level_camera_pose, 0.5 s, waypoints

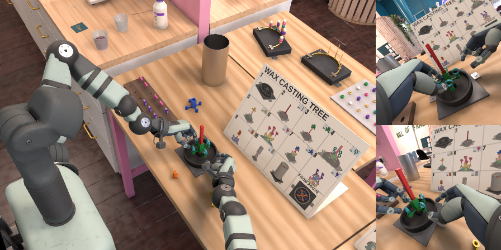R 97 1023 729, -51 51 69, 80 -1 60, 19, tips 13 18 104, 13 61 105, 5 37 62, -9 34 55. L 26 1015 787, 45 88 -15, -75 28 -60, 6, tips 12 -26 105, 13 -53 105, 5 -37 62, -8 -33 55. Base. Camera 1093, 1 76 65, 100 -1 0
R524756432449551569580499560019t500500500i500500500m500500500r500500500 L506754447545588485425528440006t500500500i500500500m500500500r500500500 B500500500

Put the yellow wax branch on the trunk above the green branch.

R531752395486561578598499518019 L486754485534590472421512440006m499500500r500500499
